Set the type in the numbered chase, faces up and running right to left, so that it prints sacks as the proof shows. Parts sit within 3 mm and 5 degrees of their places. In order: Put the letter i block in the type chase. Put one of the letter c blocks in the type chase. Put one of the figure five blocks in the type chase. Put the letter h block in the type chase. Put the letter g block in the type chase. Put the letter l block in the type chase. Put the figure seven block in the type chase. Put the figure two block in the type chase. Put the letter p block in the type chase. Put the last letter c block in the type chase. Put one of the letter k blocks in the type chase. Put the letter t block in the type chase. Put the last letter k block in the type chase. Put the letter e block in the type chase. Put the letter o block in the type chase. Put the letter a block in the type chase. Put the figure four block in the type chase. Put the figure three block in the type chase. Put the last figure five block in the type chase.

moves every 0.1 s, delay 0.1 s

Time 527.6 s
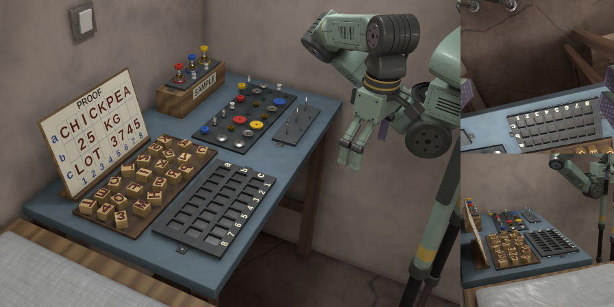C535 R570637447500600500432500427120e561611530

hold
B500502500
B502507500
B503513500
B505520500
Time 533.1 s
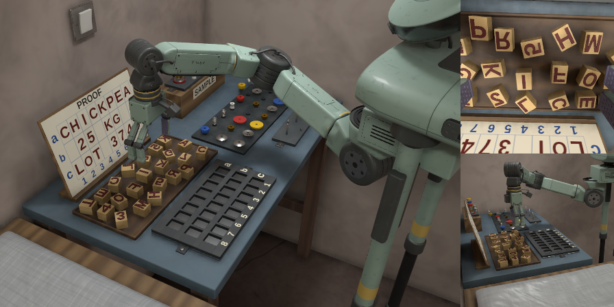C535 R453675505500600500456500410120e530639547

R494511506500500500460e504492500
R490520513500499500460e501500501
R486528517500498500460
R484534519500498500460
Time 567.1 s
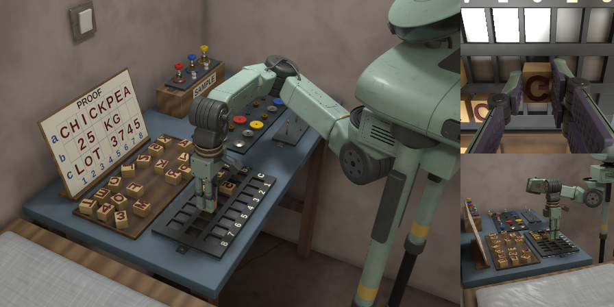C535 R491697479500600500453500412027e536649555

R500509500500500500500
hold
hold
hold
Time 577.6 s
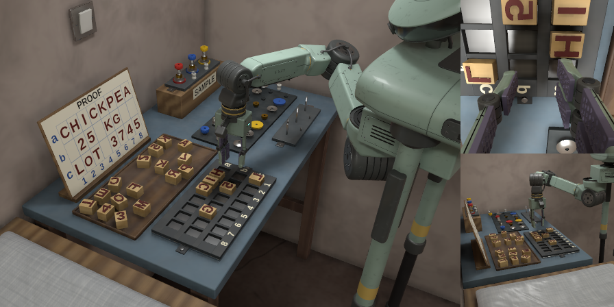C535 R503694521501600500411501546041e580644569

R441501526501498501500
R446502523
R454503519
R465505515501499501500
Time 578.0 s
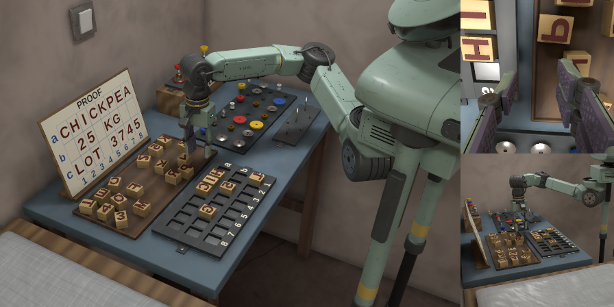C535 R480694531501600499410501544041e563644566

R477507510
R489505505
R496502502
hold
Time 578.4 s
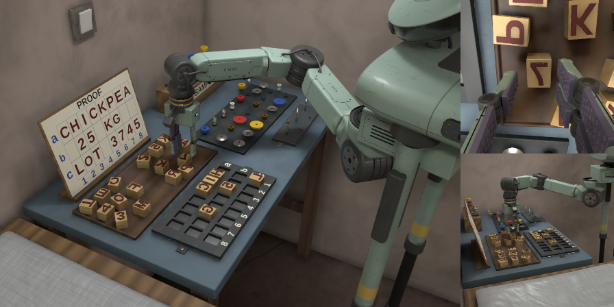C535 R471696535501600500410501543041e556646564

hold
R500504500
R499509501
R499514501
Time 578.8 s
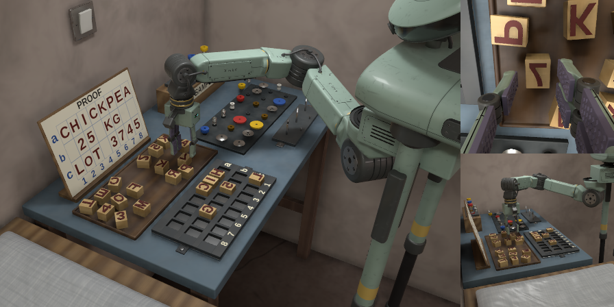C535 R471697535500600500410500543041e556646564

R500515500
R500512500
R500507500500499501481
R500503500
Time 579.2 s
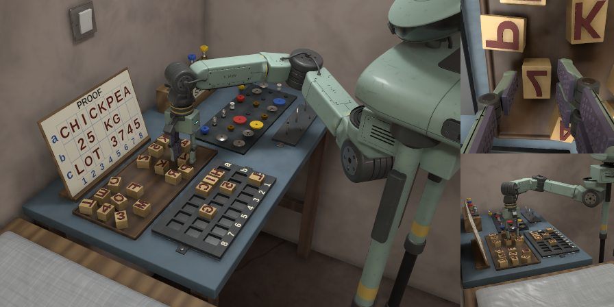C535 R471703535500600500410500543041e556649565

R500501500500500500500
hold
hold
hold
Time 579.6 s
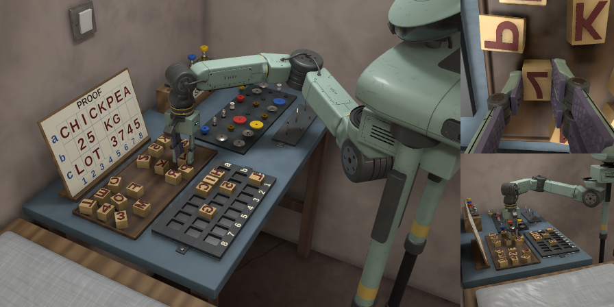C535 R471703535500600500409500542028e556649565

R500499500
R500495500500500500493
R500490500
R500485500
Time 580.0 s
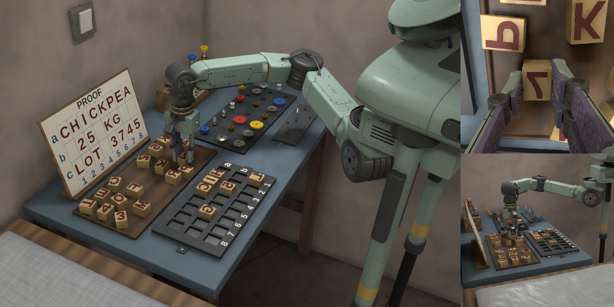C535 R471702535500600500409500542027e556649565

R501482499500501500500
R504481493500505500500
R508482485500511500500
R514485472500521500500
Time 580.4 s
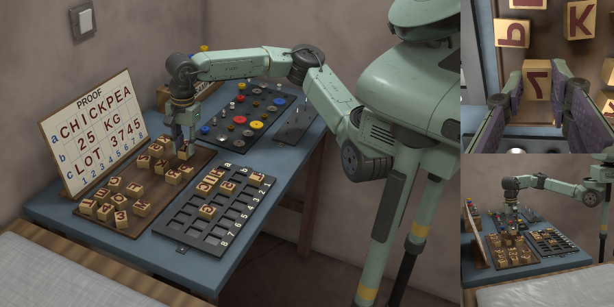C535 R472695533500600500412500547027e556645564

R519490461500529499500
R524495452500536499500
R527498445499541500500e500482494
R529499442499543500500e497481492
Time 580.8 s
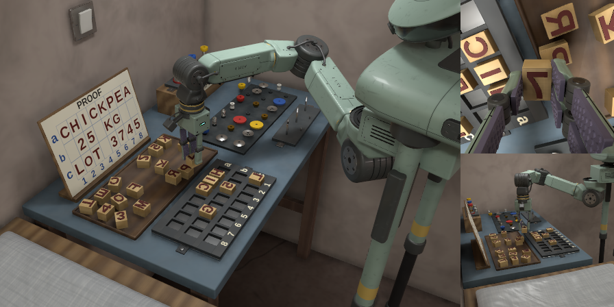C535 R480691516500600501441499581027e557638563

R528500442499543500500e489492493
R529501442499544500500e483498492
R528501444499543500500e478500490
R526502447499540499500e475501489
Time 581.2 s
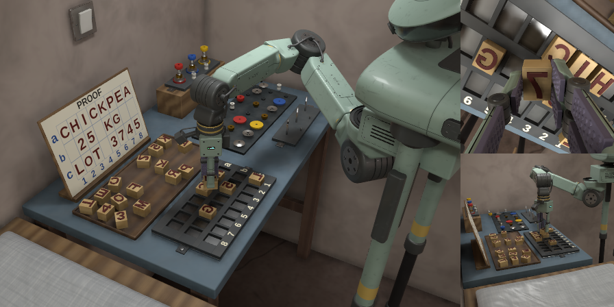C535 R492691492500600501500499600027e553633559

R522505454499534499500e475502488
R517510466499526499500e480502490
R511512478499517500500e484508494
R505514489499509500500e487518499
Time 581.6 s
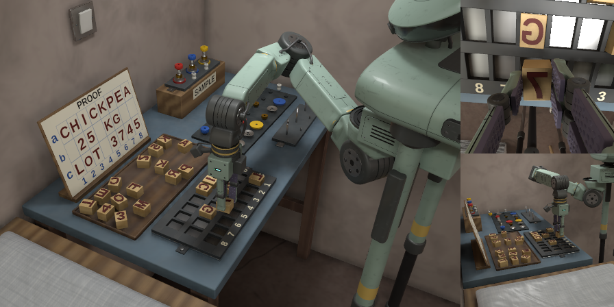C535 R501694475500600501542499591027e544633554

R501515496e492519503
R499513500
R500508500
R500504500
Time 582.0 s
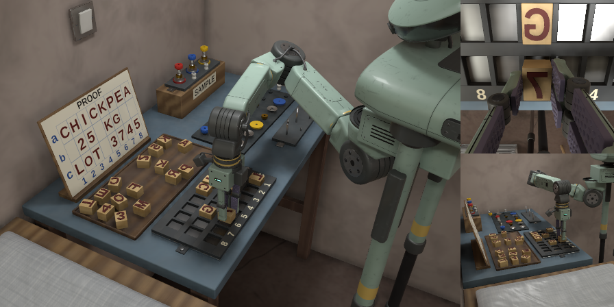C535 R501699473500600500547500588027e540639555

hold
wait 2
R500501500
R500502500
R500504500
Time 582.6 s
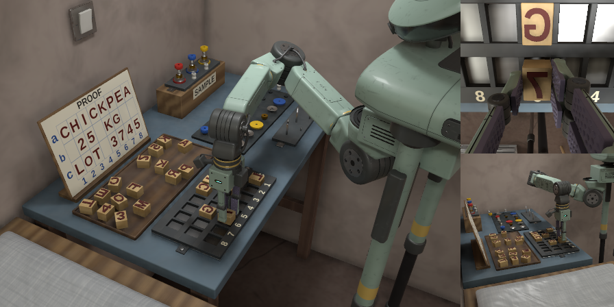C535 R501700473500600500547500588027e540639555

R500506500
R500506500
R500506500
R500504500
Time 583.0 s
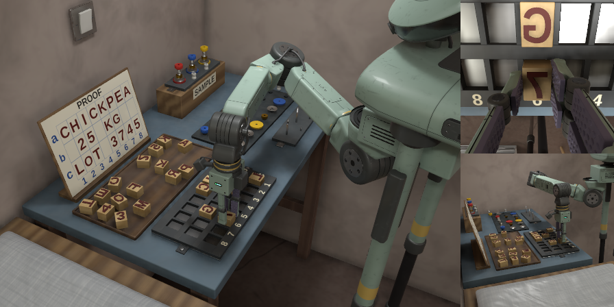C535 R501702473500600500547500588027e539640555

R500503500500500500510
R500501500500500500505
hold
hold
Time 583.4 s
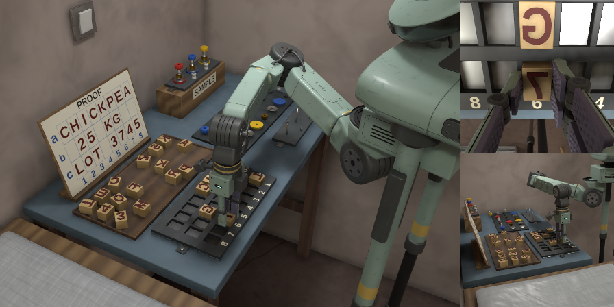C535 R501703473500600500547500588031e539640555

hold
R500497500
R500493500
R500489500
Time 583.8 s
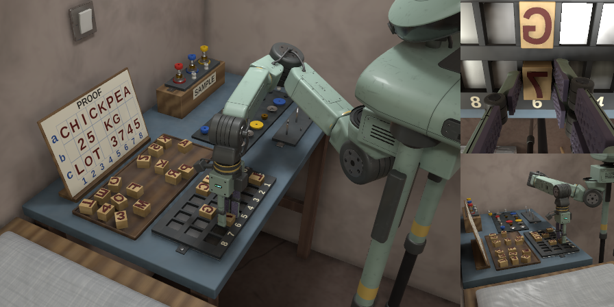C535 R501703473500600500547500588033e539640555

R499486501500501500500
R494484506500503500500
R488485512500507500508
R478489522500513500500
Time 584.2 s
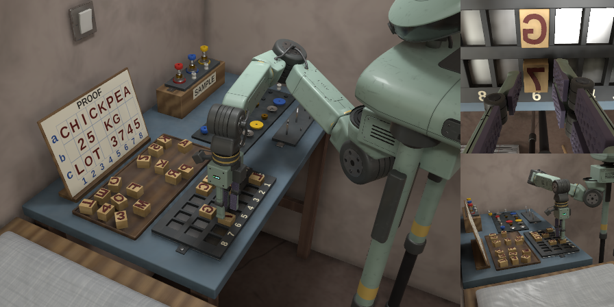C535 R500697474500600500549500587033e541638555

R469493531500517500500e510500506
R461496539500521500500e508502505
R455498544500525500500e505501503
R454500545501526500500e500500500
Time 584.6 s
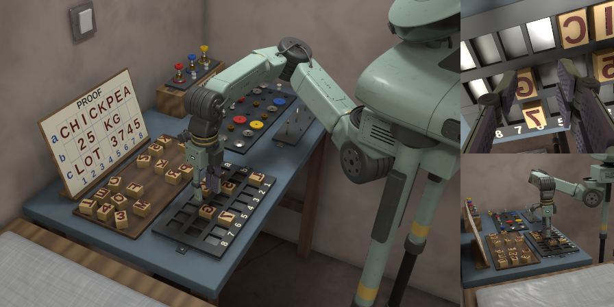C535 R486694488501600499571500571041e544637557

R452500546501527501500e496500498
R453500545501526501500e493500496
R453500546501526501500e489501494
R453501547501526501500
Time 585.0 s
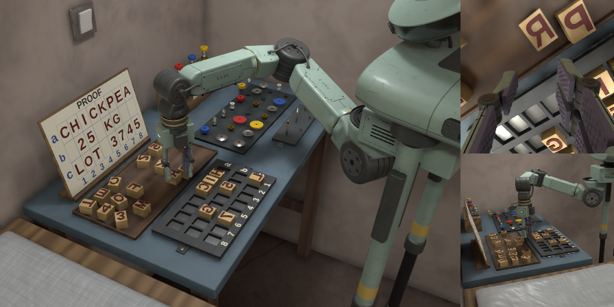C535 R466694508501600499592500539041e543638556

R454502544501525501500
R458502541501524501500
R464503534501520501500
R473505526501515501500
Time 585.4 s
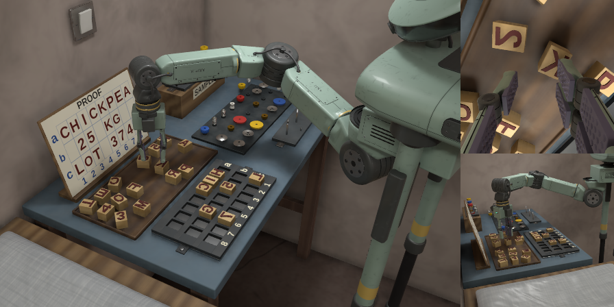C535 R449694526501600499600499504041e536639552

R481507517501510501500
R490505507501505501500
R497502502
hold
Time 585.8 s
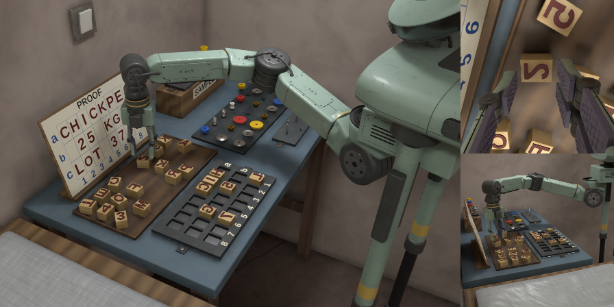C535 R442696532500600500600500492041e530641549

hold
R500505500
R500510500
R500514500
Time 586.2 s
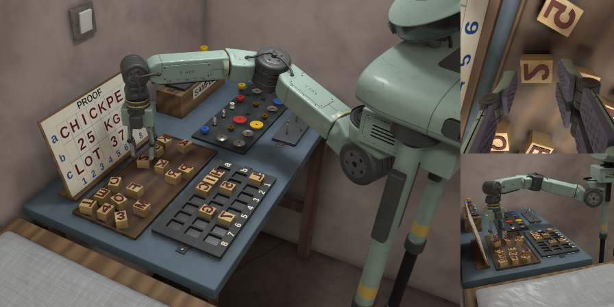C535 R442698532500600500600500492041e531641549

R500514500
R500512500
R500508500499500500489
hold
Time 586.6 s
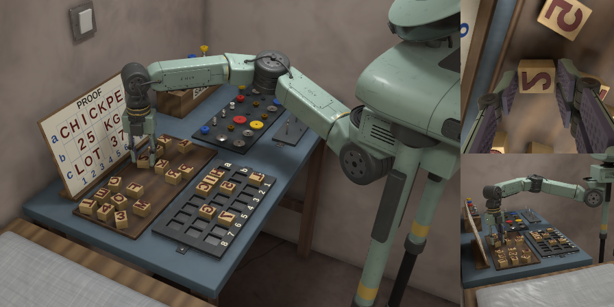C535 R442703532500600500600500492041e531644550

hold
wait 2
R500500500500500500493
R500499500
R500495500
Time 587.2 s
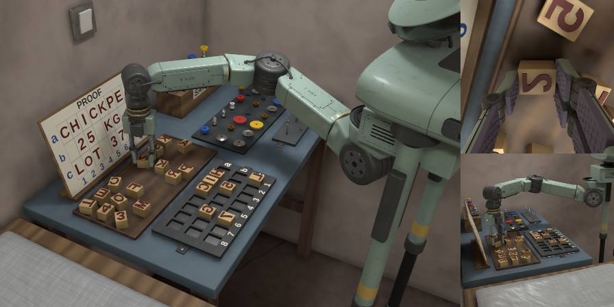C535 R442703532500600500600500492035e531644550

R500490500
R500485500
R500482500500499500500
R504481498500494500500
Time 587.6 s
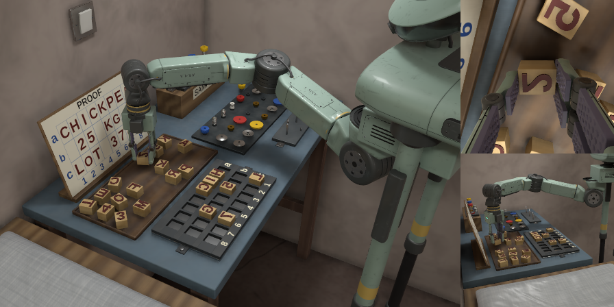C535 R442699532500600500600500492035e531643549

R510481496500488500500
R519486494500478500500
R526491493500469500500
R532495491500462499500
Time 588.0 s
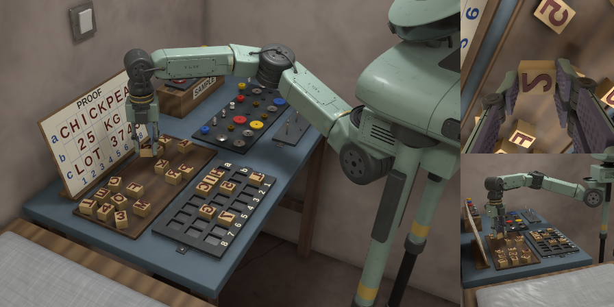C535 R446692531500600500599500510035e534639551

R536497489500457499500
R537499488500455499500e525507517
R538500488499454499500
R538501487499454499500
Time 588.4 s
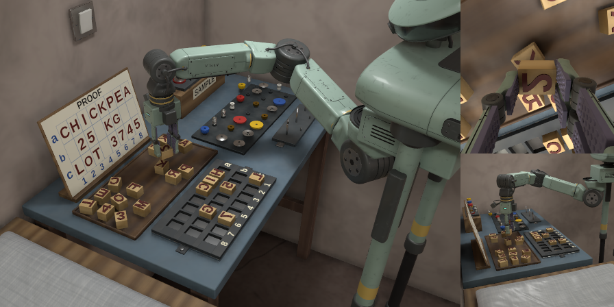C535 R461690526500600501576500565035e545639558

R538500488500454499500
R538500488500453499500
R538500488499454499500
R538501488499454499500
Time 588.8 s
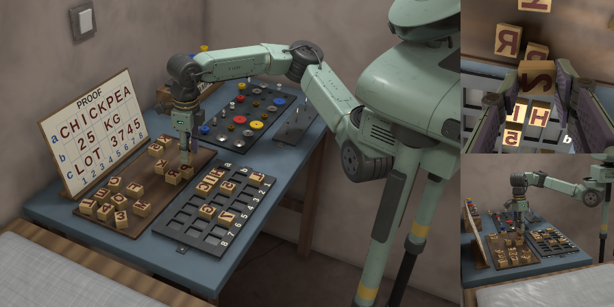C535 R476690521500600501519499598035e555642563

R538500488500454499500e525500508
R538501487500453499500e524497506
R537501488499455499500e522506507
R534503489499458499500e521505506
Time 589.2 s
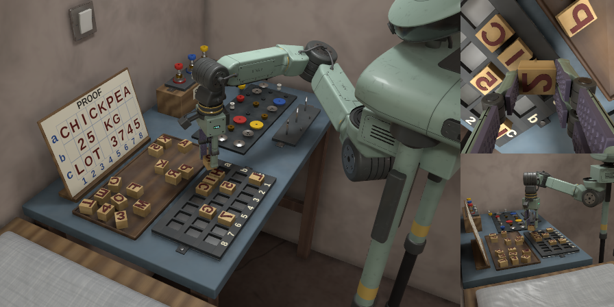C535 R493691516500600501454499589035e566643567

R529505491499464500500e521498503
R522509492500473500500
R515513495500482499500
R506515498500492499500
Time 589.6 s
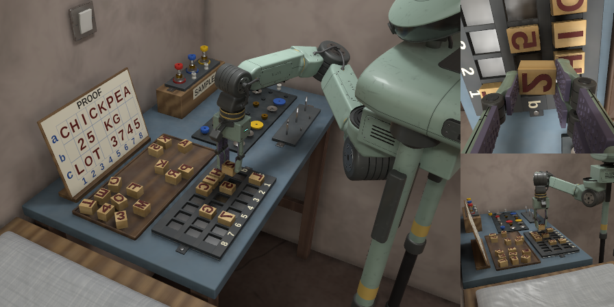C535 R505693512499600501415499553035e574645569

R502515500
R500511500500500500500
R500508500
R500504500
